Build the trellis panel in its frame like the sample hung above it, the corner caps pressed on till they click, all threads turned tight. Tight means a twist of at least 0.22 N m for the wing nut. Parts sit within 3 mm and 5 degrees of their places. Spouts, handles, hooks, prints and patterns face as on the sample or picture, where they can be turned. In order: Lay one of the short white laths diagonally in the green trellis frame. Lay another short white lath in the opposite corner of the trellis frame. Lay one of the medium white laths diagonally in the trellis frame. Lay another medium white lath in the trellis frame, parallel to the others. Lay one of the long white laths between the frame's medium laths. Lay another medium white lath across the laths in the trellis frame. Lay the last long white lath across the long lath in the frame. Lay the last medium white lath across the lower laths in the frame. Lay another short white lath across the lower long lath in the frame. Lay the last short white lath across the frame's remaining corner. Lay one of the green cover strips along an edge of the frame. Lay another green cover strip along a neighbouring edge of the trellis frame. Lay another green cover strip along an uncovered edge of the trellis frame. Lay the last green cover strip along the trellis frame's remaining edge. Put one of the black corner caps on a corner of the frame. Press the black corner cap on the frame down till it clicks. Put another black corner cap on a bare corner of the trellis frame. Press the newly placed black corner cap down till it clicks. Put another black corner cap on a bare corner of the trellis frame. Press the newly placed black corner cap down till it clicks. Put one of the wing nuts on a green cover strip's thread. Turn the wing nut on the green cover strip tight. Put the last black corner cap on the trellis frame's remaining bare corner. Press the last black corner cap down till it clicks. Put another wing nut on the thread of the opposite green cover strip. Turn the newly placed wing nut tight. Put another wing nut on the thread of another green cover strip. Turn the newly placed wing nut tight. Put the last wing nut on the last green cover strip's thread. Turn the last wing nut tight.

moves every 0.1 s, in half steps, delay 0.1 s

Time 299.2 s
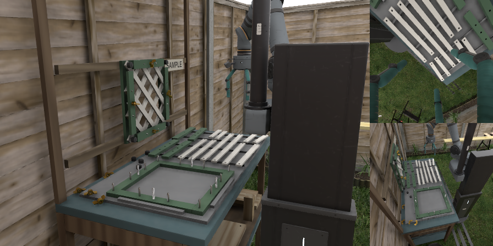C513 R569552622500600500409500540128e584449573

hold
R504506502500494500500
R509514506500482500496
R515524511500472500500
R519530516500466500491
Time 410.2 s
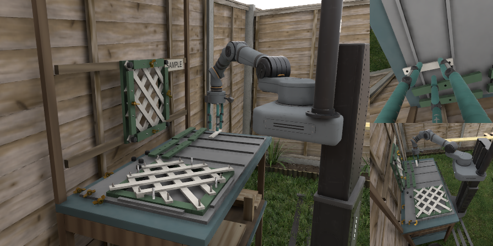C513 R542600671500600500512500401051e561498623

hold
hold
R498508501
R497516500
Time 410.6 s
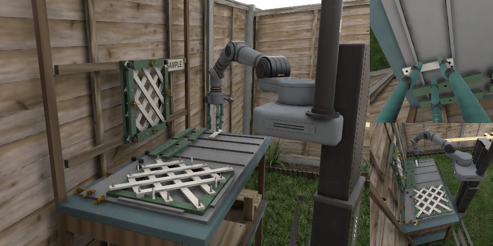C513 R542600671500600500512500401051e561498623

R497524500
R499528498
R500526500
R500520500
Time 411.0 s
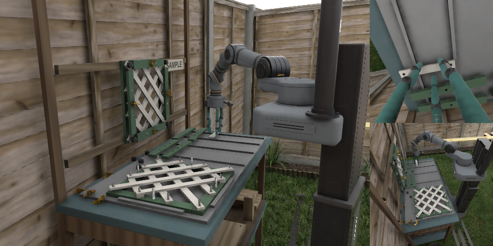C513 R541606671500600500512500401051e560502624

hold
R500502500
hold
R500500500500500500460
R500500500500500500460
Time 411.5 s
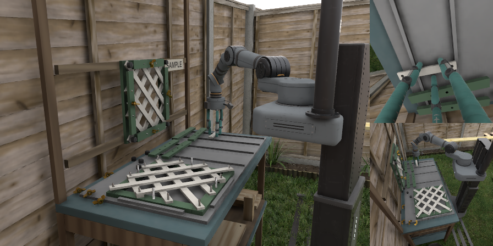C513 R541608671500600500512500401051e560503624

R500500500500500500460
R500500500500500500460
R500500500500500500462
hold
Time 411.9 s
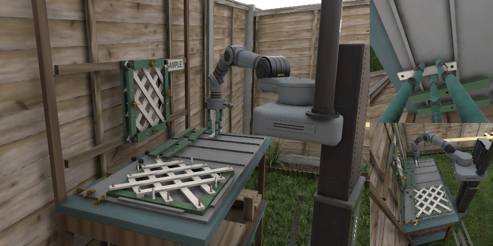C513 R541608671500600500512500401036e560503624

hold
hold
hold
hold
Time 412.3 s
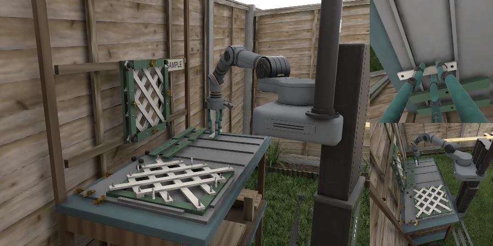C513 R541608671500600500512500401035e560503624

R500486500
R500470500
R501444494
R498428484499502498500
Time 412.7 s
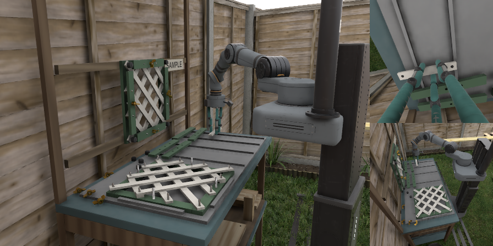C513 R541603671500600500512500401035e560501623

R491430457499506498500
R484446427499508498500
R479470406500510500500
R477490393497512500500
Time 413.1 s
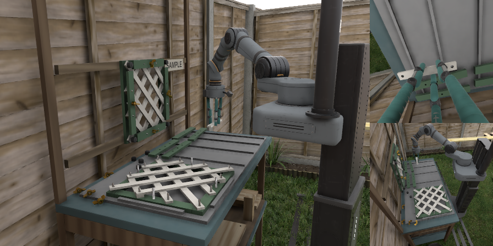C513 R539589660500600501507501400035e559484617

R477500390497512500500
R477500390497512500500
R479500389497512500500
R479500389497512500500
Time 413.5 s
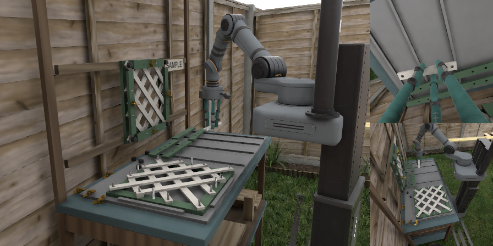C513 R534589636500600501497501400035e554470605

R479502389499514498500
R478502392499514498500
R478500392497512500500
R478500392497512500500
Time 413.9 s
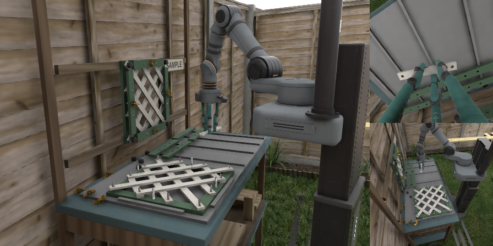C513 R529589612500600501487501401035e547463592

R479500389497512500500
R477500390498512501500
R477500390498514501500
R479502396499514498500
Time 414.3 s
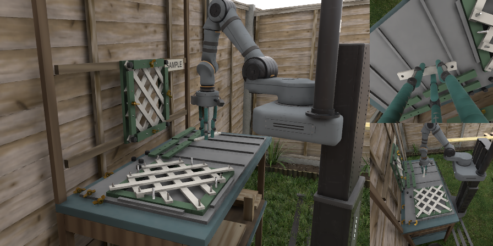C513 R524589588499600501478501402035e539459578

R482502414499510498500e475496449
R486500433498508501500e493500466
R494502440498508501500e498500467
R492502434498508501500e493502460
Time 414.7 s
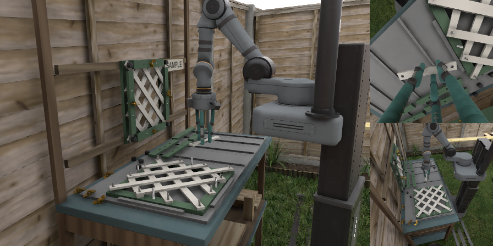C513 R520589570500600501471501404035e533457566

R482502414500510500500e489500441
R478502398500512500500e489504427
R477502390500512500500e496506419
R480502388500512500500e501506420
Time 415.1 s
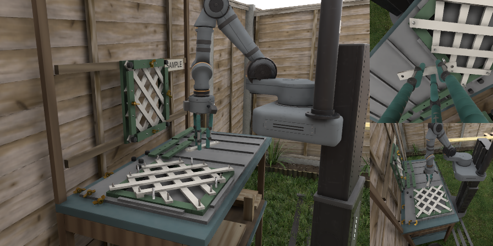C513 R516589551500600501463501407035e531458553

R482502390497514500500e503508429
R479502389497514500500e506512434
R477502390497512500500e502512434
R477500390498512501500
